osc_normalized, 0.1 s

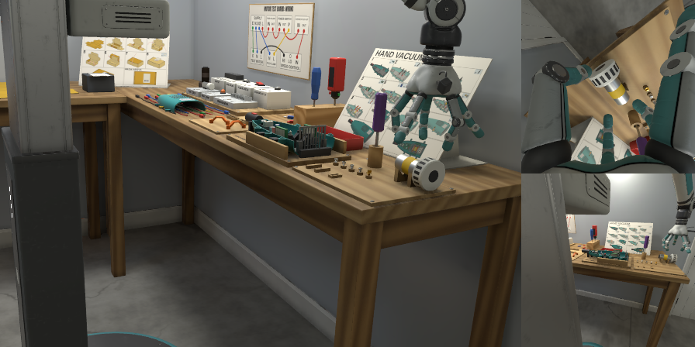R 596 -441 963, 0 1 -100, -1 100 1, 87, tips 0 -52 147, 113 -37 129, 30 42 146, -30 42 146, -109 -35 133. Base. Camera -221 -1229 1179, 46 84 -27, 88 -47 4

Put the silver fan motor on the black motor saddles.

[-0.002, -0.001, -0.005, 0.000, 0.000, 0.000, -0.10, 0.000, 0.000, 0.000, 0.000, 0.000, 0.000, 0.000, 0.000, 0.000, 0.000, 0.000, 0.000, 0.000, 0.000, 0.000, 0.000, 0.000, 0.000]
